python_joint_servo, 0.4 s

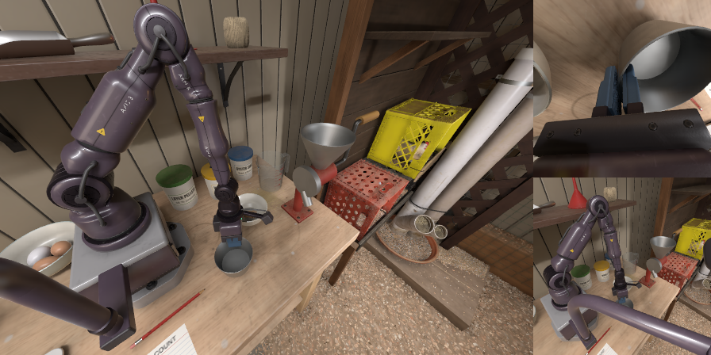R joints 5 40 -18 138 22 7 -11, 221 -123 58, -8 -14 -99, -49 -86 16, 7. Camera 122 -412 537, 47 62 -63, 80 -60 0
arm.servo_j([0.083, 0.692, -0.318, 2.404, 0.384, 0.114, -0.195])
arm.gripper.move(0.007)

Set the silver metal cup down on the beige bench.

arm.servo_j([0.073, 0.761, -0.307, 2.386, 0.398, 0.064, -0.177])
arm.gripper.move(0.000)
